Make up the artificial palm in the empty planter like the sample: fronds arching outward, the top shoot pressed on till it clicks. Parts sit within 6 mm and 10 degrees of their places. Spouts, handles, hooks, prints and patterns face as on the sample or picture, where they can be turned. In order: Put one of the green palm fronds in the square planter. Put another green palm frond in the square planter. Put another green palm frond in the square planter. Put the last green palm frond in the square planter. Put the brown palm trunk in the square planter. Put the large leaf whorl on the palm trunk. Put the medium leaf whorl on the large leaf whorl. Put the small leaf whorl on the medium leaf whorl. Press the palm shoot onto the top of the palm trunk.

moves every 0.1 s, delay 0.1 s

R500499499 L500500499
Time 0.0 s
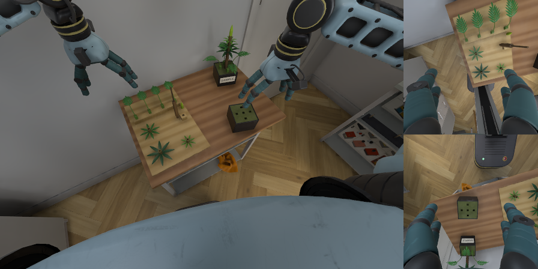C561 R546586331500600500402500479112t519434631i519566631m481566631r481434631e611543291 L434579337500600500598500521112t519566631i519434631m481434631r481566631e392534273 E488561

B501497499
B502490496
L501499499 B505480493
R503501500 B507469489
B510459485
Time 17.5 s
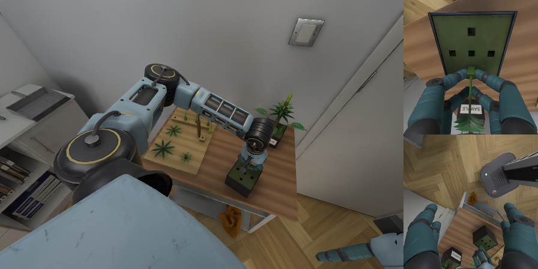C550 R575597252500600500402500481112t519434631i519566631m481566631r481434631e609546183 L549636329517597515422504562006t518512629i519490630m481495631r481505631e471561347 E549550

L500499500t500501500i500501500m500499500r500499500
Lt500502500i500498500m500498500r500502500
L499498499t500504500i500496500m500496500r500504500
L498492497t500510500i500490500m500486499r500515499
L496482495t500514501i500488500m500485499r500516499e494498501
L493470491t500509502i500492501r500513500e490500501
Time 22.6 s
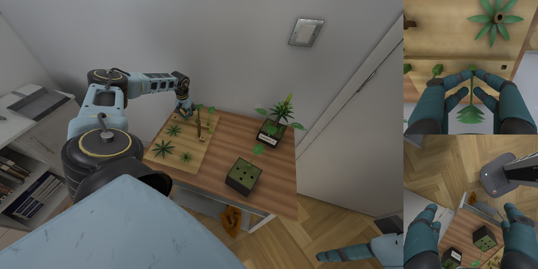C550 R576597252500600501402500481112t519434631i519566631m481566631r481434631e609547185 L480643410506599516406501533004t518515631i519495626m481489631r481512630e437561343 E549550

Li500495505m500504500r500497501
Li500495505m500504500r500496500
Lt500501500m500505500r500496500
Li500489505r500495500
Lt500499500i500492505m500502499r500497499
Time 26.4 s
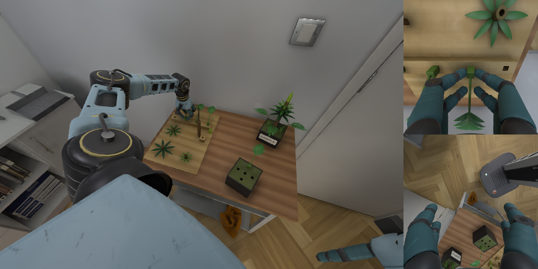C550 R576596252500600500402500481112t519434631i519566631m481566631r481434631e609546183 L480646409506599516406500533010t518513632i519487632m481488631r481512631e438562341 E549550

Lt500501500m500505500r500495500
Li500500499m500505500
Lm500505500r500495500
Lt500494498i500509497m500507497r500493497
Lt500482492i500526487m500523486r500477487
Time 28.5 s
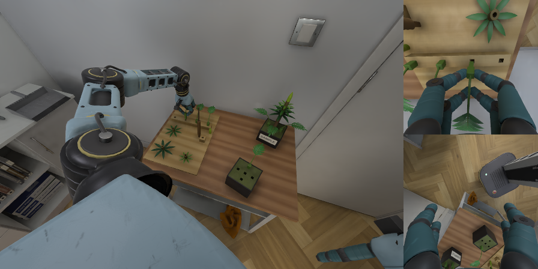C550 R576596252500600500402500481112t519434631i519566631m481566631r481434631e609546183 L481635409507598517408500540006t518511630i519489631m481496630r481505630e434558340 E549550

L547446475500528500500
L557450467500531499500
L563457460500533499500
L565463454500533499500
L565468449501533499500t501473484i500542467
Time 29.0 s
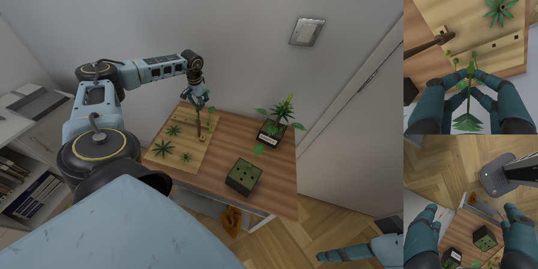C550 R576596252500600500402500481112t519434631i519566631m481566631r481434631e609546183 L502616397513598513431500572006t518511630i519489631m481496630r481505630e436556341 E549550

L564472444500533499500e519498508
L562475439500534499500e523497509
L559479435500534499500e525497509
L555482432500534499500
L552485429500533499500
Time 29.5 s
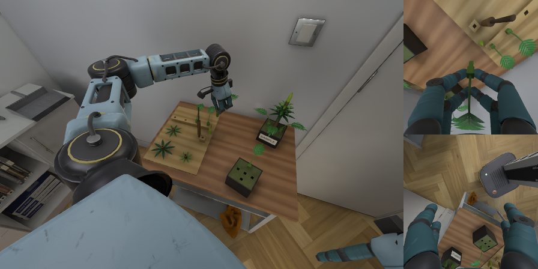C550 R575597252500600500402500481112t519434631i519566631m481566631r481434631e609546183 L526607374518598507469499595006t519511630i519489631m481496630r481505630e444555344 E549550

L548487426499533499500
L545491423499533499500
L540494420499534499500
L536498419499534499500
L531504417499533499500e537504503
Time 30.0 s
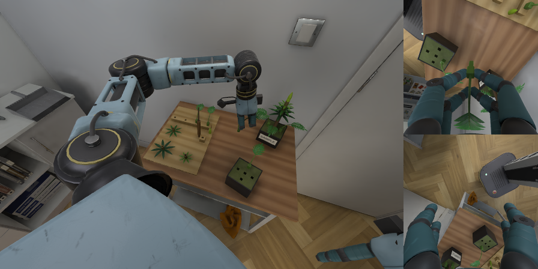C550 R575597252500600500402500481112t519434631i519566631m481566631r481434631e609546183 L543604344520598498513499599006t519511630i519489631m481496630r481505630e456556347 E549550

L526511418499533499500e536504502
L520524421499533499500
L513536429499532499500
L507545448499526499500
L502549467499519499500
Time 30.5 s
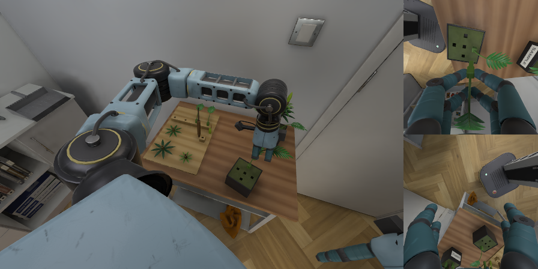C550 R575596252500600500402500481112t519434631i519566631m481566631r481434631e609546183 L551613316518598489553499585006t519511630i519489631m481496630r481505630e468560347 E549550

L500545484499511499500
L499537493
L499524497t499474485i501542466
L499513499
hold
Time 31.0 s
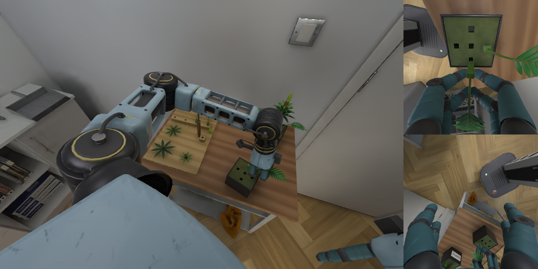C550 R575596252500600500402500481112t519434631i519566631m481566631r481434631e609546183 L551626312517598487561500579006t518511630i519489631m481496630r481505630e470565346 E549550

L499502500500500500500
hold
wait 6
L498499500
hold
hold
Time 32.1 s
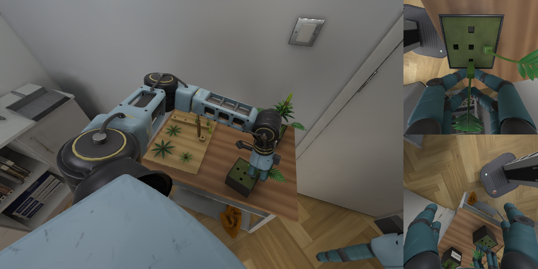C550 R575596252500600500402500481112t519434631i519566631m481566631r481434631e609546183 L551627312517598487561500579006t518511630i519489631m481496630r481505630e470565346 E549550

L499500499i501542465
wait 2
L501503500498500502500
L502506500496500504500
L502509500496500505500
L501510500
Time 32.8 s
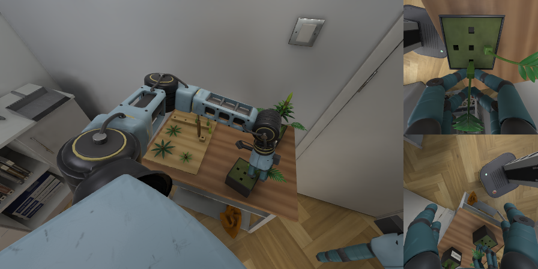C550 R575596252500600500402500481112t519434631i519566631m481566631r481434631e609546183 L551628312515598484561503579006t518511630i519489631m481496630r481505630e471566345 E549550

L500510499
L499509499
hold
hold
L499503500
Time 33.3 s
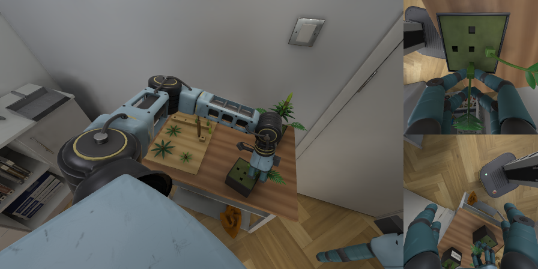C550 R575596252500600500402500481112t519434631i519566631m481566631r481434631e609546183 L552631312513598483561506579006t518511630i519489631m481496630r481505630e472567345 E549550

hold
hold
L499506499
L499510499
L499514500
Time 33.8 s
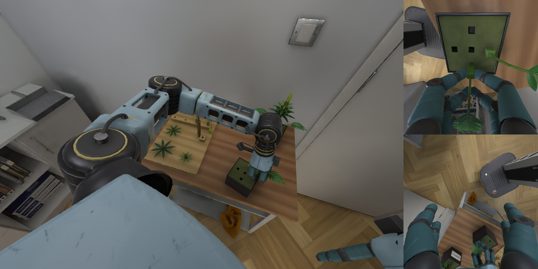C550 R575596252500600500402500481112t519434631i519566631m481566631r481434631e609546183 L552632312512598483561506579006t518511630i519489630m481496630r481505630e473568345 E549550

L499517500
L499517500499500499500
L499516499
L499513499
L499512499t501472483i500541469
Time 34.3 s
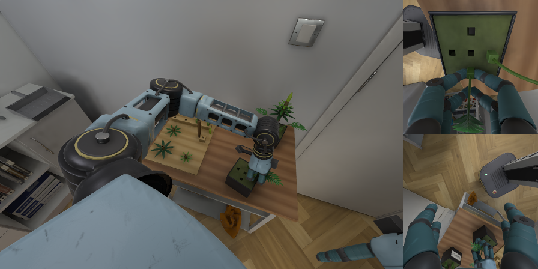C550 R576596252500600501402500481112t519434631i519566631m481566631r481434631e610546184 L552636313513598483561506579005t518511630i519489630m481496630r481505630e473569345 E549550

L499507499
L499502499
L499501499
hold
hold
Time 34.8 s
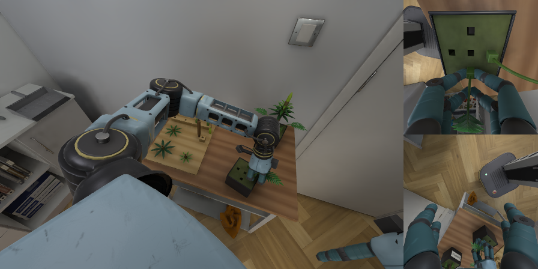C550 R576596252500600500402500481112t519434631i519566631m481566631r481434631e609546183 L552635312513598483561506579006t519510629i519489631m481496630r481505630e473569345 E549550

hold
L499501499t500485493i500524488m500521487r500479487
L500500499t500499500i500499500m500501500r500501500
Lt500502500i500498500m500498500r500502500
L499499499t500504500i500496500m500496500r500504500
L497492501t500511500i500491500m500485500r500513500
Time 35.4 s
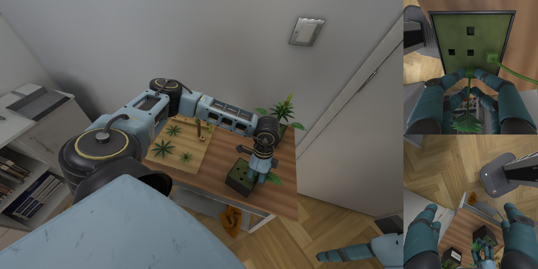C550 R575596252500600500402500481112t519434631i519566631m481566631r481434631e609546183 L552635312513598482561506579011t519513630i519485631m481493631r481508630e472569344 E549550

L494482503t500514500i500489499m500485500r500514500
L490468506t500509501i500493500m500487501r500512501
L488457510t500502501
L490447518501493500500m500496500
L493444529501485500500r500502500e484474505
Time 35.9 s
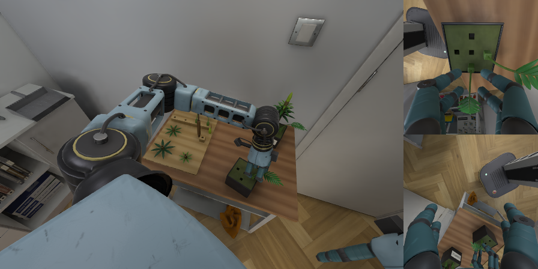C550 R575596252500600500402500481112t519434631i519566631m481566631r481434631e609546183 L549624315514598483560506580031t519523631i519477631m481478631r481522631e468564346 E549550

L494452548501474500500
L492466566501466500500
L487480578501460501500
L480490584501458501500
L473497585502456501500
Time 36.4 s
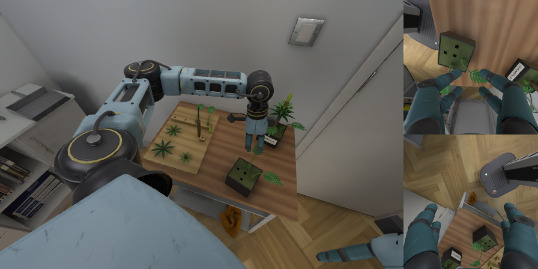C550 R575596252500600500402500481112t519434631i519566631m481566631r481434631e609546183 L545610339519598491521505598030t519523631i519477631m481477631r481523631e458558347 E549550

L466501584502456501500
L459505580503456501500
L452507577502456501500
L446510572502456502500
L440511568502456502500
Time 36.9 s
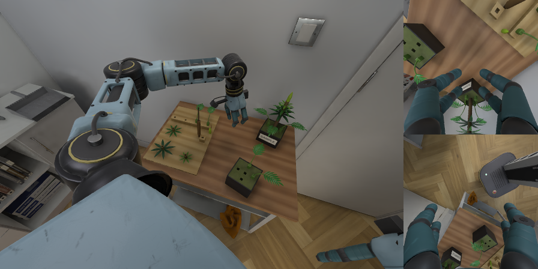C550 R575596252500600500402500481112t519434631i519566631m481566631r481434631e609546183 L530612371519598504464504593030t519523631i519477631m481477631r481523631e447557345 E549550

L435514562502456502500
L431517557502456502500
L428522550501456502500
L428528542501458502500
L440537530501464502500
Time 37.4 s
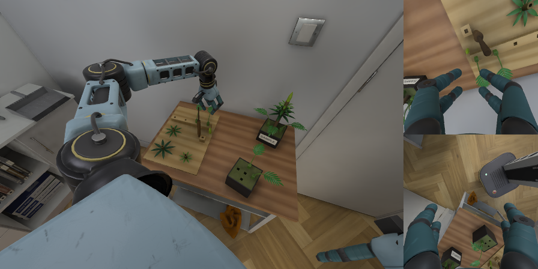C550 R575596252500600500402500481112t519434631i519566631m481566631r481434631e609546183 L505619394512598514418502557030t519523631i519477631m481477631r481523631e436557341 E549550

L456544519501471502500
L474543510
L487537504501490501500e505505502
L495525500
hold
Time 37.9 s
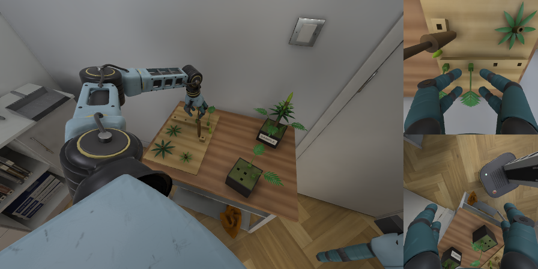C550 R576597252500600500402500481112t519434631i519566631m481566631r481434631e609546183 L493635399506598516406500534030t519523631i519477631m481477631r481523631e435559340 E549550

hold
hold
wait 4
L501498498
hold
hold
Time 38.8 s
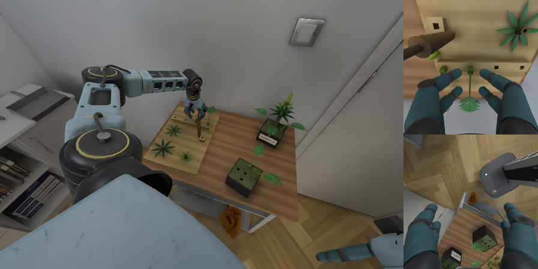C550 R575597252500600500402500481112t519434631i519566631m481566631r481434631e609546183 L493636399506598517406500534030t519523631i519477631m481477631r481523631e435559341 E549550

hold
hold
L502505502t500497499i500504499m500504499r500496499
L503511506t500487496i500519494m500519494r500481494
L504518509t500497499i500505499m500505499r500495499
L504521511500501500500t500487496i500520493m500519493r500480493
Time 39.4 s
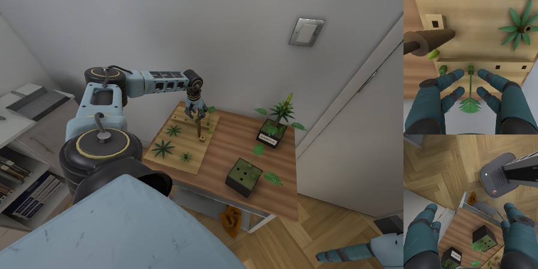C550 R576597252500600500402500481112t519434631i519566631m481566631r481434631e609546183 L494639401506598517406500534011t519515629i519487628m481487628r481513628e438560342 E549550

L503521510t500504502i500495502m500495502r500505502
L503518508i500494503m500494503r500506503
L502513504500500500500r500511504
Li500492503
Li500497501
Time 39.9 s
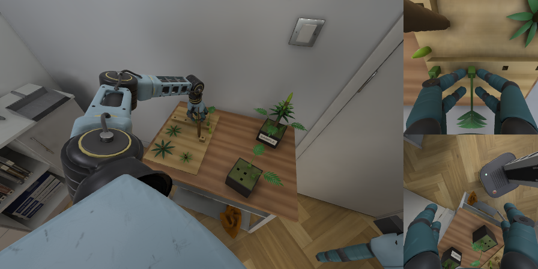C550 R575597252500600500402500481112t519434631i519566631m481566631r481434631e609546183 L495646404506599516406500534020t519518631i519483631m481483631r481517631e443563343 E549550

Lt500496500i500504500m500504500r500496500
hold
Li500505500m500505500
Lt500496500i500505500m500504500r500496500
Lt500496500i500505500m500504500r500496500
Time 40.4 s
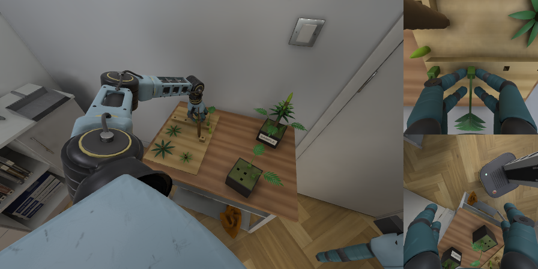C550 R575597252500600500402500481112t519434631i519566631m481566631r481434631e609546183 L495646404506599516406500534012t519514631i519486631m481487631r481514631e443563343 E549550

Lt500501500i500505500m500504500r500496500
Li500500499m500504500r500496500
Li500500499m500504500r500496500
Lm500504500r500496500
Lm500504500r500496500
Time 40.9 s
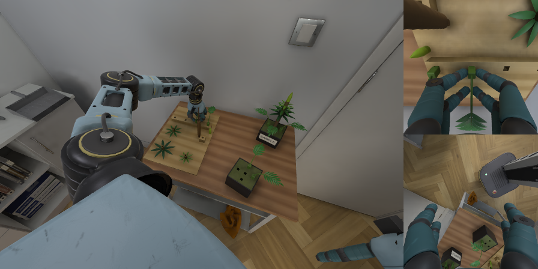C550 R575597252500600500402500481112t519434631i519566631m481566631r481434631e609546183 L495646404506599516406500534012t519516631i519487631m481492631r481508631e443563343 E549550

Li500501500m500501500r500499500
Lt500488495i500518492m500516491r500484491
Lt500478489i500533480m500531478r500469479
Lt500471483i500540469m500539467r500461467
Lt500473484
Lr500463469
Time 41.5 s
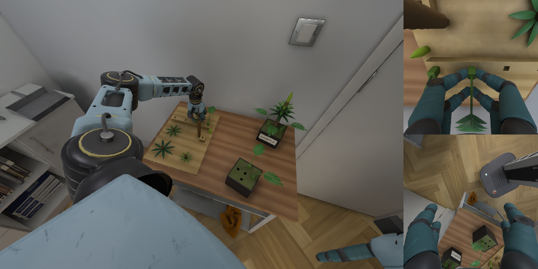C550 R575597252500600500402500481112t519434631i519566631m481566631r481434631e609546183 L495646404506599516406500534006t519513629i519490630m481495630r481505630e443563343 E549550

hold
hold
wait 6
L500490499
L500481499500501500500
L503469497500507500500
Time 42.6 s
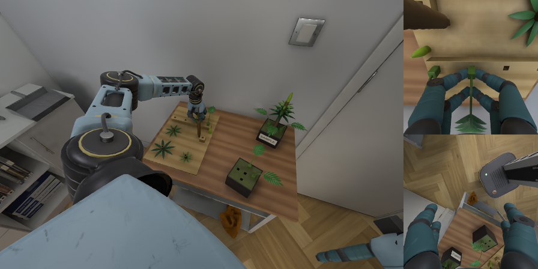C550 R575597252500600500402500481112t519434631i519566631m481566631r481434631e609546183 L495644404506598516406500534006t519512629i519490630m481495630r481505630e442563343 E549550

L507461493500515500500
L517452482500531500500
L528446471501546500500
L537444459501557500500
L542446450501563499500
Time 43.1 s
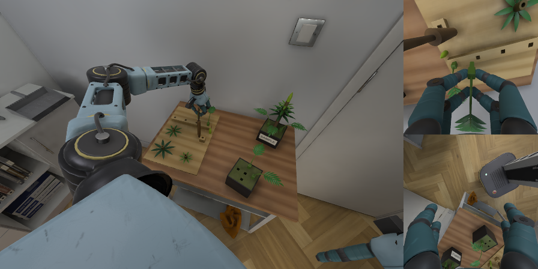C550 R576597252500600500402500481112t519434631i519566631m481566631r481434631e609546183 L502627397512598513428500569006t519512629i519490630m481495630r481505630e438558342 E549550

L543449442500566499500
L543453436500567499500
L542457432499568499500
L540462429499568499500e515494507
L537467426499568499500e520494508
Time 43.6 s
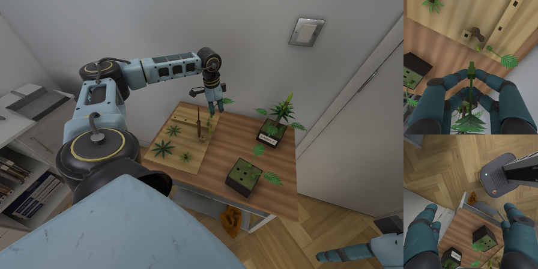C550 R576597252500600500402500481112t519434631i519566631m481566631r481434631e609546183 L519609373519598499508499600006t519512629i519490630m481495630r481505630e438555342 E549550

L534471423499568499500
L530477421499568499500
L527482419499568500500
L524490419498568500500
L521498418498568500500
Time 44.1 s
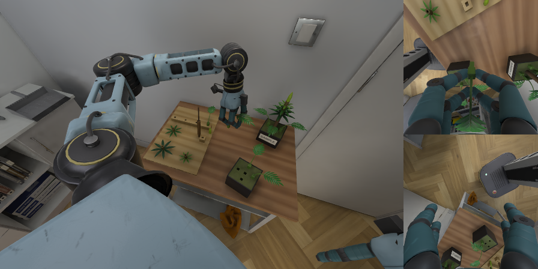C550 R575596252500600500402500481112t519434631i519566631m481566631r481434631e609546183 L530600343511598484583499556006t519512629i519490630m481496630r481505630e448554345 E549550

L517509420498567500500
L513520423498567500500e546510504
L508534433498567500500e543512502
L503546444498564500500
L499553462498553500500t500475486i500539469
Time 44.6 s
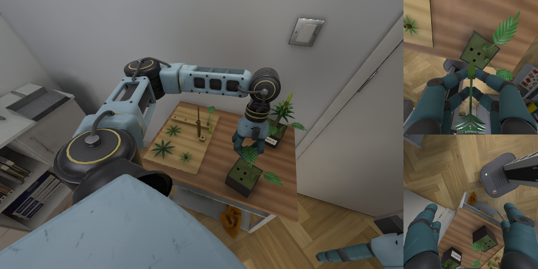C550 R575596252500600500402500481112t519434631i519566631m481566631r481434631e609546183 L535608316493598481595501470006t519512629i519490630m481496630r481505630e465558347 E549550

L498553478498538500500
L498546490499523500500
L498537496
L498524498
L499513499
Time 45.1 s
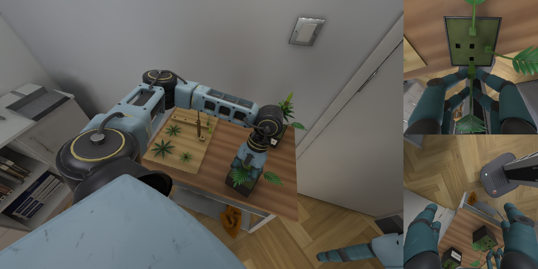C550 R575596252500600500402500481112t519434631i519566631m481566631r481434631e609546183 L534625310486597483579500439006t519512629i519490630m481496630r481505630e470564346 E549550

hold
hold
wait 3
L499500500
L498500500
hold
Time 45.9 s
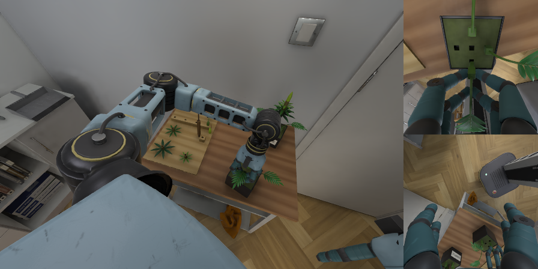C550 R575596252500600500402500481112t519434631i519566631m481566631r481434631e609546183 L534627310487598483579500439006t519512629i519490630m481496630r481505630e470565346 E549550

hold
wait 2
L500504498501500501500i500539468
L500507498501500503500
L500510497
L500510498501501502500
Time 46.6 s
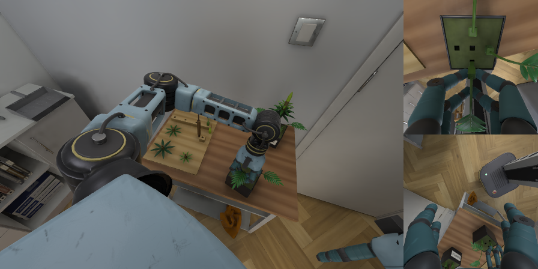C550 R575596252500600500402500481112t519434631i519566631m481566631r481434631e609546183 L534628310485597483579502439006t519513629i519490630m481496630r481505630e471566345 E549550

L499510499
L499509499
hold
hold
hold
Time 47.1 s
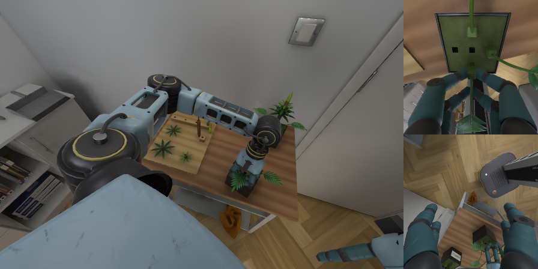C550 R575596252500600500402500481112t519434631i519566631m481566631r481434631e609546183 L534631310484597484579503438006t519513629i519491630m481496630r481505630e472567345 E549550

hold
L499506500
L499510500
L499514499
L499516499500499500500
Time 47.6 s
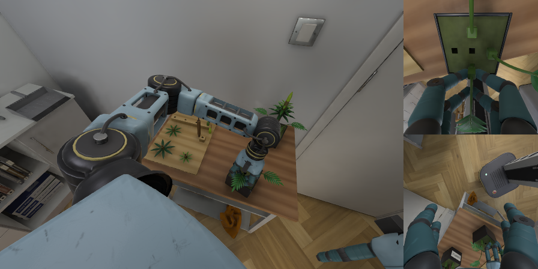C550 R575596252500600500402500481112t519434631i519566631m481566631r481434631e609546183 L534633310484597485579503438006t519513629i519491630m481496630r481505630e472568345 E549550

L499516499
L499515500
L499512500
Lt500474485i500538470
L499507500
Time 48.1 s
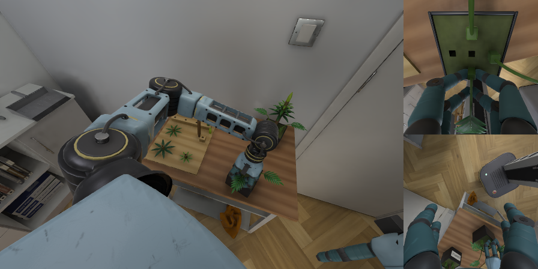C550 R576596252500600501402500481112t519434631i519566631m481566631r481434631e609546184 L535636311485598485579503439006t519512629i519490629m481496630r481505630e473569346 E549550

L499502500
L498501500
L498501500
hold
hold
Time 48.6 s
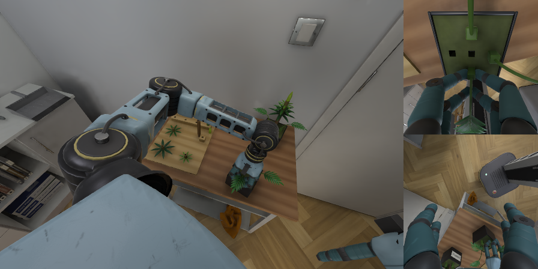C550 R576596252500600500402500481112t519434631i519566631m481566631r481434631e609546183 L534635310484598485579503439006t519512629i519490629m481496630r481505630e472568345 E549550

L499501500t500486494i500522488m500521487r500479487
L499500500t499500500i500500499m500499500r500499500
Lt500502500i500498500m500498500r500502500
L500499500t500504500i500496500m500496500r500504500
L501492501t500510501i500491501m500486500r500514500
L503483504t500513501i500489501m500486500r500515500
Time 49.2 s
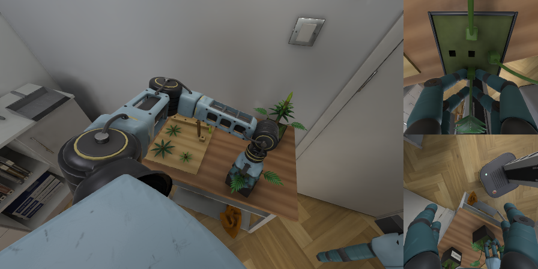C550 R575596252500600500402500481112t519434631i519566631m481566631r481434631e609546183 L534635310484597484579503439013t518515629i519486630m481492630r481508630e472568345 E549550

L506470508t500508502i500492501m500488501r500513501
L507460512500499500500t500504501i500493501m500491501r500510501
L505454516500491500500m500493501
L501455520501479499500i500496500m500495500
L495466529502463499500i500498500
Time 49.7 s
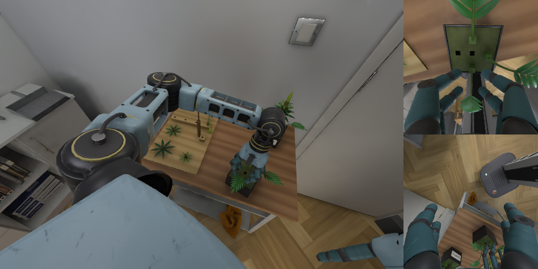C550 R575596252500600500402500481112t519434631i519566631m481566631r481434631e609546183 L536623314485598484582503442033t518525631i519476631m481476631r481524631e471563346 E549550

L490480538503449499500r500502500
L487492545504440499500r500501500e460491501
L486499550505435499500e460492499
L486501552505434500500e465491498
L486502554505433501500
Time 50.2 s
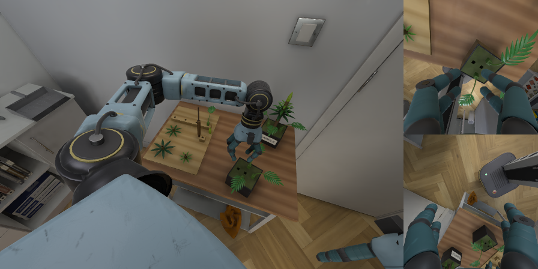C550 R575596252500600500402500481112t519434631i519566631m481566631r481434631e609546183 L534617330499598482600503509035t518525631i519474631m481474631r481526631e456559346 E549550

L486503555505433502500
L485503557505433503500
L484504558504433503500
L483504559504433504500
L481505560503433504500
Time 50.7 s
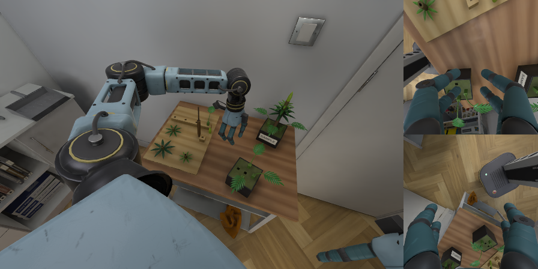C550 R575596252500600500402500481112t519434631i519566631m481566631r481434631e609546183 L529617352508599492554503584035t518525631i519474631m481474631r481526631e448558345 E549550

L480505561502433505500
L478505561501433505500
L477505561501433506500
L475506561500433506500
L473507560499433505500e516501503
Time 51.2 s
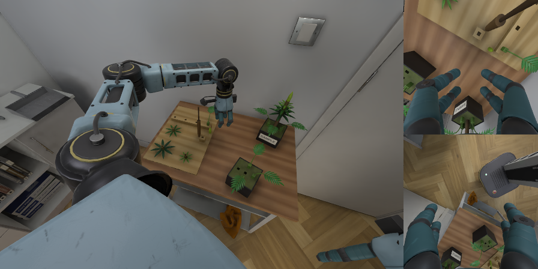C550 R575596252500600500402500481112t519434631i519566631m481566631r481434631e609546183 L521620377504600499467502595035t518525631i519474631m481474631r481526631e449558345 E549550

L472509558498434504500e519501503
L472513553498437504500
L479524538499452503500
L486535522500469502500
L493539509
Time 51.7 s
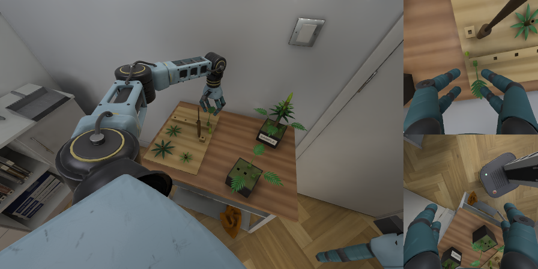C550 R575597252500600500402500481112t519434631i519566631m481566631r481434631e609546183 L511626397500600497409501541035t518525631i519474631m481474631r481526631e456561346 E549550

L497535502
L499523500
L500512499
L500504499500500500500
hold
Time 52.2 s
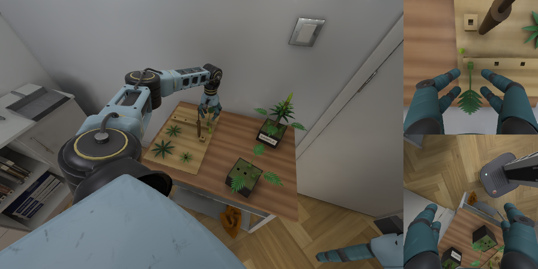C550 R575597252500600500402500481112t519434631i519566631m481566631r481434631e609546183 L510637399499600498406500534035t518525631i519474631m481474631r481526631e459564346 E549550

hold
hold
L500505498t500496500i500505500m500505500r500495500
L500511498
L501518498t500496500m500505500r500495500
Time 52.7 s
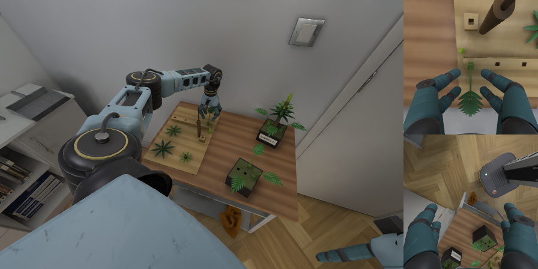C550 R575597252500600500402500481112t519434631i519566631m481566631r481434631e609546183 L510638399499600498406500534029t518523631i519477631m481477631r481523631e459565346 E549550

L500521499t500496500i500504500m500505500r500496500
L500520499499501501500t500493498i500511497m500511497r500488496
L500516499t500496500i500504500m500504500r500495500
L500511498t500496500i500504500m500504500r500496500
L500507498500500500500t500498501i500502501m500502501r500498501
